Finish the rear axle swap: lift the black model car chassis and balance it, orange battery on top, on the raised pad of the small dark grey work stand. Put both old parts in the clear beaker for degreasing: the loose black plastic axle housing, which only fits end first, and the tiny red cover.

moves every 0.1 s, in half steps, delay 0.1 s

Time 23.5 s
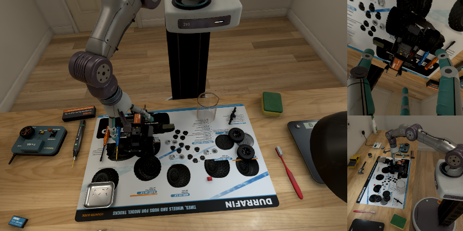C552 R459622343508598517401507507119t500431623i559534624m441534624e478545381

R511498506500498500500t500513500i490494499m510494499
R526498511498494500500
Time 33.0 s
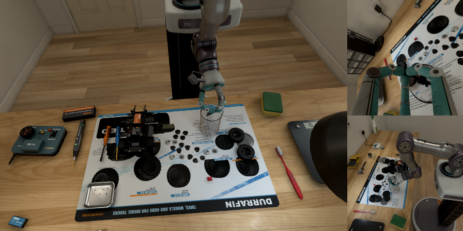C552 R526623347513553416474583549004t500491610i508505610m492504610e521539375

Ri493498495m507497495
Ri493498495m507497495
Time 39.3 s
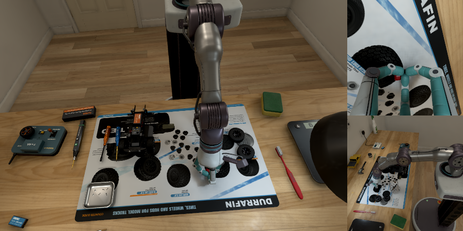C552 R519652312501597477417488446002t500491609i506503609m493504609e515565373

R496500542522500500500t500499502i503502502m498501502
R497498524512500500500t500499501
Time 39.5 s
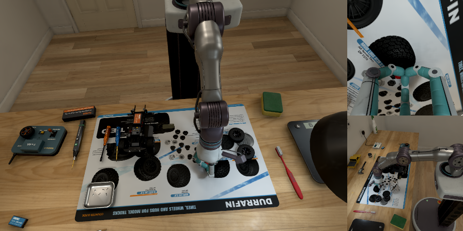C552 R519652317501599487417493444002t500491610i506504609m493504609e515565373

Ri502501502
hold
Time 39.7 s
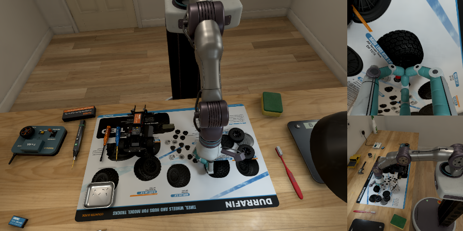C552 R519652319501600490417495444005t500491611i508505610m492504610e515565373

hold
hold
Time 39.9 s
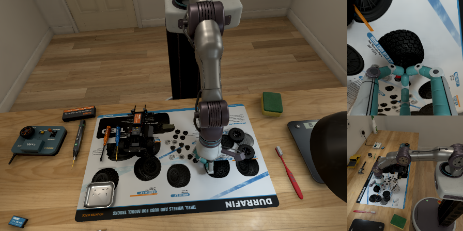C552 R519652319500600491417495444006t500490611i508505611m492505611e515565373

R498492502t500491500i508505500m492505500
R497482504
R498468510504500501500i507504500
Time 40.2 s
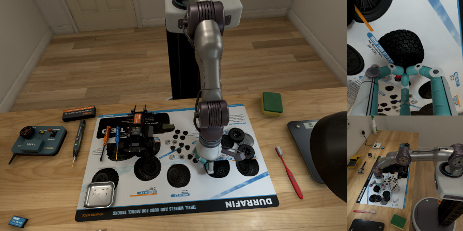C552 R519651319500600491417495444013t500486611i511506611m489506611e515563373

R498462518508500500500
R498468520508500500500
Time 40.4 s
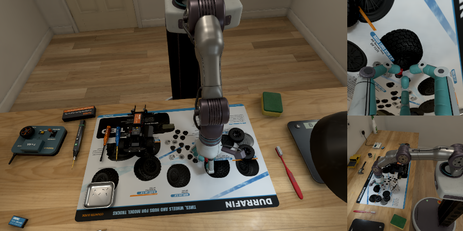C552 R519648321500600492417496444022t500482611i515509611m485509611e515558373

R497480516506500499500
R498490510
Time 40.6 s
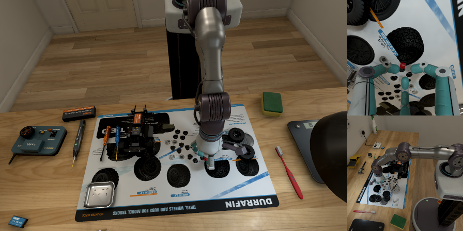C552 R519645322500600495417497444024t500481611i516509611m484509611e515555373

R499496506502500500500
hold
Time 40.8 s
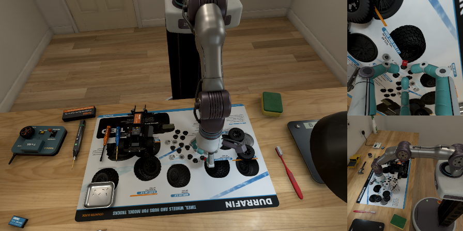C552 R519644323500600496417498444024t500481611i516509611m484509611e515555373

R498498502
hold
R498502502500506500500
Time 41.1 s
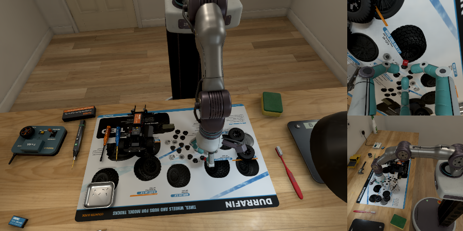C552 R519644323500600496417498444024t500481611i516509611m484509611e515555373

R498506502500514500500
R496514499500524498500
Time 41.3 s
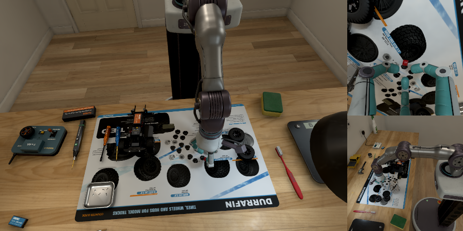C552 R519645323500600496414498450024t500481611i516509611m484509611e515556373

R496520501500532498500
R496526501500528498500
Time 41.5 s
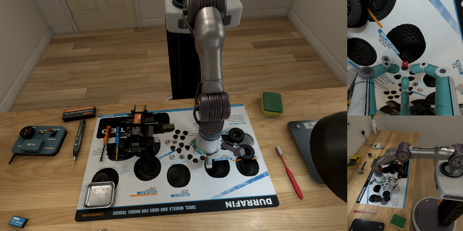C552 R518648323500600497408499460024t500481611i516509611m484509611e514558373

R498530502500518500500
R498528502
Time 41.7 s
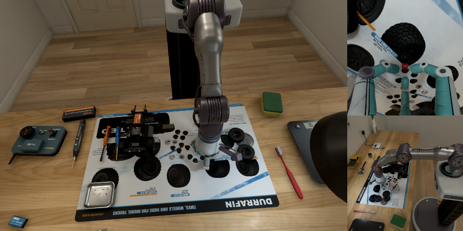C552 R518650323500600497407499464024t500481611i516509611m484509611e514562373

R500522502498502500500
hold
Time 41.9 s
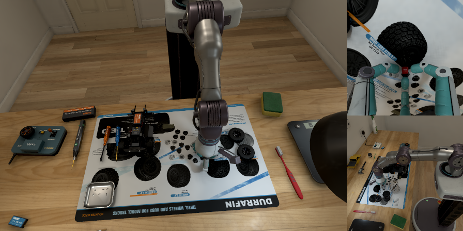C552 R518653323500600496406499465024t500482611i516509611m484509610e514565373

hold
R498502502m500500501
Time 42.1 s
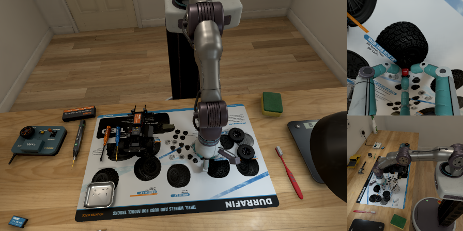C552 R518653323500600496406499465023t500482610i516509611m484509610e514565373

hold
Rt500500501
Rt500505501i496498500m503498501
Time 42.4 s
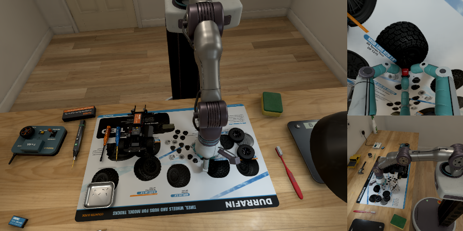C552 R518653323500600496406499465023t500482611i516509611m484509610e514565373

hold
Ri496497500m504498501
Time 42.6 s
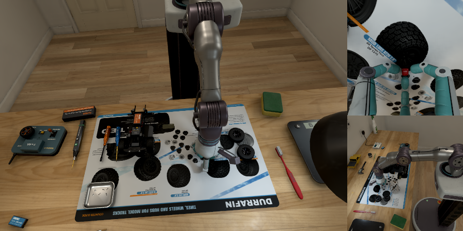C552 R518653323500600496406499465018t500485611i514508611m486508611e514565373

Rt500503501i496497500m504498501
Rt500503501i496497500m504498501
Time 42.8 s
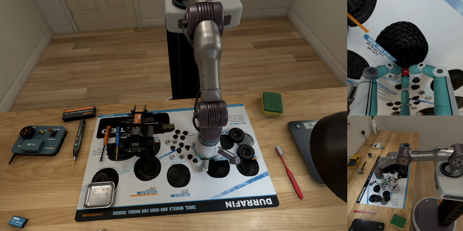C552 R518653323500600496406499465013t500487611i512507611m489506611e514565373

Rt500498501i500500499m504498501
Rt500498500i501500499m504498500
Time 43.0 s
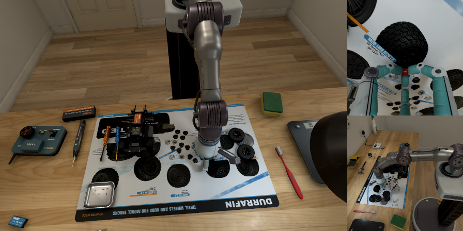C552 R518653323500600496406499465011t500488611i511507612m490506611e514565373

Rt500501499i497498498m502499499
Rt500504498i494496497m503498498
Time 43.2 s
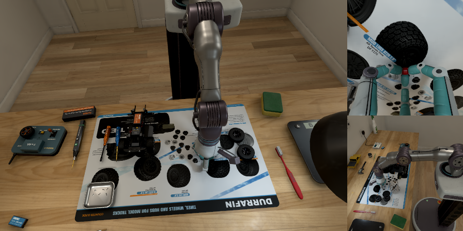C552 R518653323500600496406499465010t500487611i511507611m492505610e514565373

Rm501499498
hold
Ri496497498
Ri496497498
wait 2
R500490502
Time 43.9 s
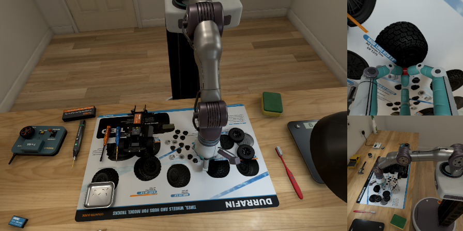C552 R518653323500600496406499465009t500488610i510506610m492505609e514565373

R499474504
R499448506i496496498
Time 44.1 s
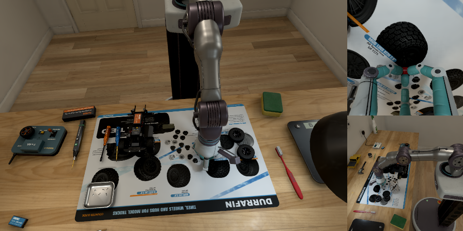C552 R518650323500600496406499465009t500488611i510506611m492505609e514562373

R500424510i496496497
R503410527502498500500i496496497
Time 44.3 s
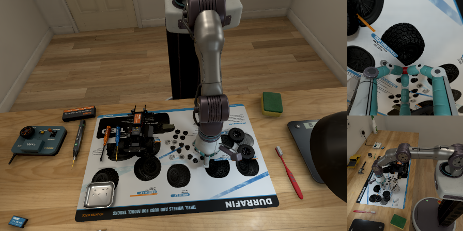C552 R518644324500600496406499465009t500488611i510506611m492505609e514553373

R505408546i496496497
R509416565504496501500i496496497m500499500
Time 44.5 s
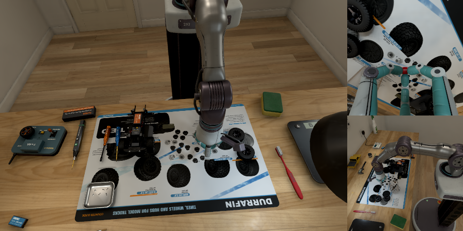C552 R519632330500600496407499464009t500488611i510506611m492505609e515541374

R513424578504494501500i496496497m500499500
R516430585504494501500t500503498i496496497m500499500
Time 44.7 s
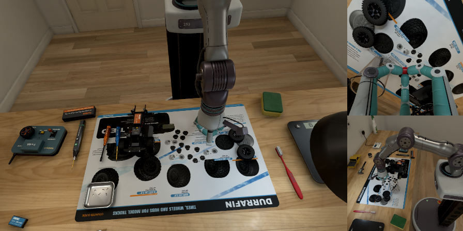C552 R521625338500600497408499462009t500488611i510506611m492505609e516529378

R515440587504494501500i496495497m500499500
R513468580504494501500i496496497m502499499
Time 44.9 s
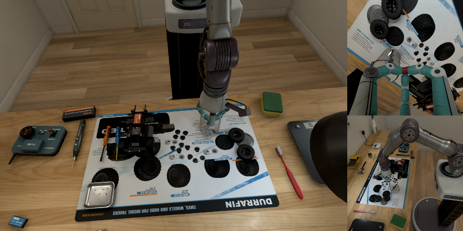C552 R522619347500600498408499460009t500488611i510506611m492505610e517519382

R509500565506494501500i497496497
R506520540i497496497
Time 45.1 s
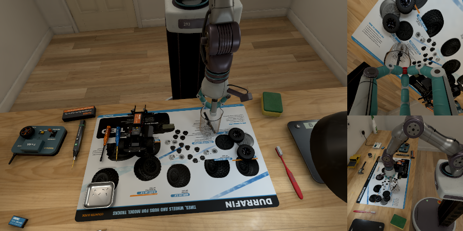C552 R523619352500600499409500459009t500488611i510506611m492504610e518516385

R501524516i497496497
R499516504i497496497m501500499
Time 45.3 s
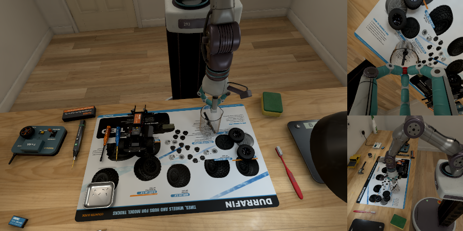C552 R524622354500600500409500458009t500488611i510506611m492504610e519517384

R498506500t500502499i498497498m499500500
R498500502500500500500i498497498
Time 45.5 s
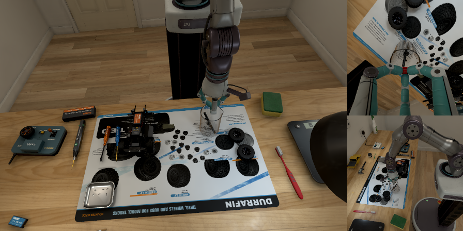C552 R524623354500600500409500458009t500488611i510506611m492505609e519518384

Ri498497498m501500500
R498500502i498497498
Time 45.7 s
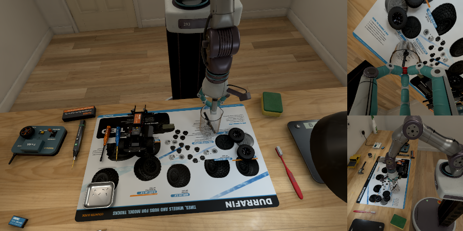C552 R524623354500600500409500458009t500488611i510506611m492505610e519518384

R502510502500498500500i497497498
R507520504i498496498
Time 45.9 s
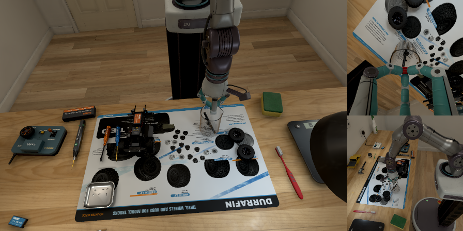C552 R524624354500600500409500458009t500488611i510506611m492504610e519518383

R509526506500496500500i498496497
R507524505i498496497
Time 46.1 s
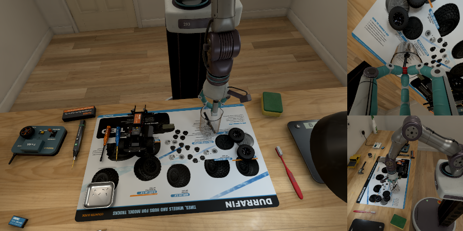C552 R525626354500600500410500457009t500488611i510506611m492504610e520520382

R503516505t500503498i498496497
Ri498496498m501499499
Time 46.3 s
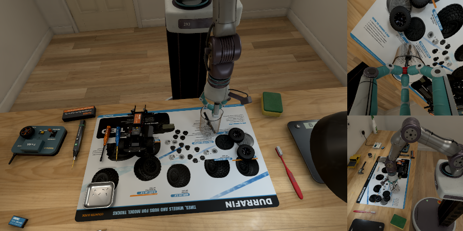C552 R526629354500600500410500456009t500488611i510506611m492504610e520522382

Ri498496498
Ri498496498
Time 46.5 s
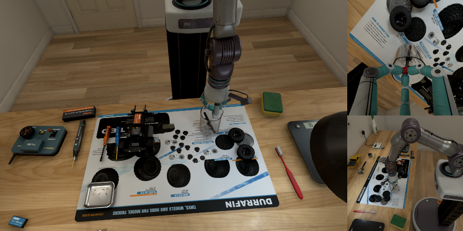C552 R526629355500600500410500456009t500488611i510506611m492504610e520522382

Rt500502499i498497499
Rt500501500i499499500m500500499
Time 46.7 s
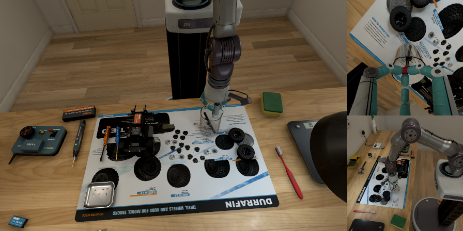C552 R526629355500600500410500456009t500488611i510506611m492504610e520522382

R500494502t500499500i501501500m499501500
R500484502t500496500i503502500m497502500
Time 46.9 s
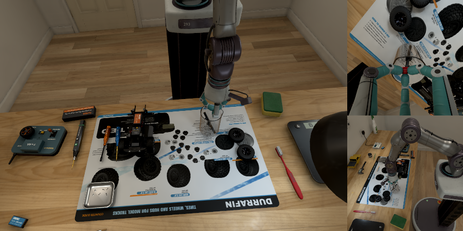C552 R526628355500600500410500456009t500487611i511506611m492504609e520522382

R498468502t500494500i505503500m495503501
R498440502t500483499i515509499m484509501
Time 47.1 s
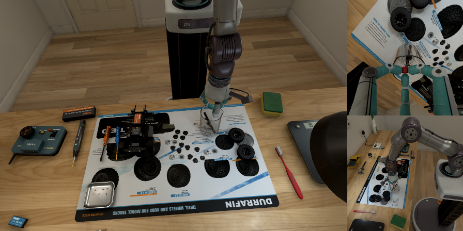C552 R526625355500600500410500456014t500484611i513507611m490506609e520519383

R498416500t500485501i513508500m485509502
R498402500
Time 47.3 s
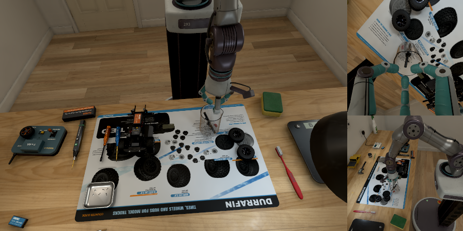C552 R526617354500600500410500456035t500473611i521512611m481511611e520513387

R498404502
R498426502m497502500
